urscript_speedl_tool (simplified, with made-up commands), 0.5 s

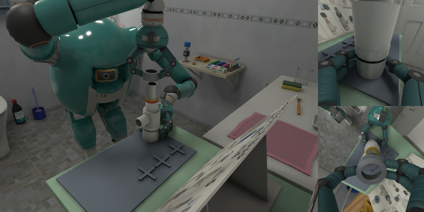R -14 221 600, 0 100 3, 100 0 -4, 44, tips 0 -31 130, 12 29 130, -12 30 130. L -7 422 611, -33 20 -92, -94 -1 33, 50, tips 0 34 145, 12 -33 146, -12 -34 146. Camera 1254, 2 47 88, 100 -4 0

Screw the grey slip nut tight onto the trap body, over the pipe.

right: speedl(in_tool([0.005, 0.005, 0.019, 0.00, 0.00, -0.16]), a=5)
right: rq_move(197)
right: set_thumb([0.000, 0.000, 0.000])
right: set_index([0.000, 0.000, 0.000])
right: set_middle([0.000, 0.000, 0.000])
left: speedl(in_tool([0.000, 0.000, 0.000, 0.00, 0.00, 0.00]), a=5)
left: rq_move(183)
left: set_thumb([0.000, 0.000, 0.000])
left: set_index([0.000, 0.000, 0.000])
left: set_middle([0.000, 0.000, 0.000])
